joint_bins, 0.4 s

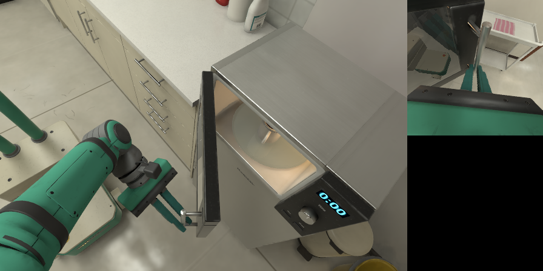R joints -2 109 -119 136 -136 88 -44, 480 342 959, 72 14 -67, 20 -98 0, 12. Camera 549 282 1556, -33 39 -86, 65 75 9

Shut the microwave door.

140 121 131 93 94 67 65 1
